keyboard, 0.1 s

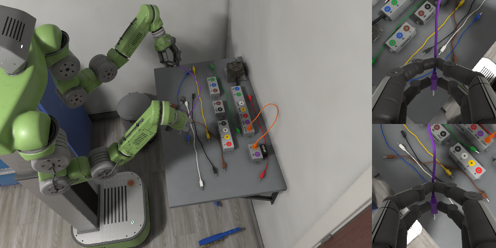R -68 1047 722, 27 87 42, 85 0 -53, 0, tips 18 -6 143, 18 4 143, -18 10 145, -18 -12 145. L -114 1047 1059, 37 87 -33, -67 0 -74, 0, tips 18 7 144, 18 -3 142, -18 -10 145, -18 12 145. Base. Camera 1246, -5 82 56, 100 6 0

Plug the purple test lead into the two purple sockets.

B 4 2 0.0
